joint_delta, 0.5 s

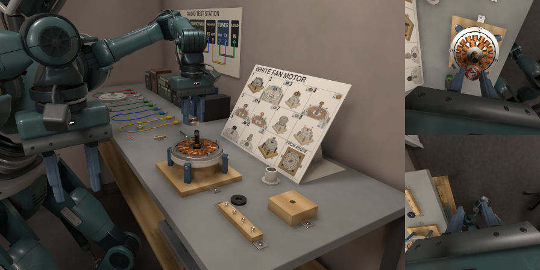R joints 119 75 -101 120 -75 101 -89, 360 -325 201, 1 0 -100, -70 -71 -1, 40. L joints 115 34 -107 105 -71 84 16, 430 125 166, -1 2 -100, -78 -63 -1, 33. Torso joints 322. Base. Camera 622 -674 436, -19 91 -36, 98 20 0

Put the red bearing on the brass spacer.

L479460500458493491497494 B500500500
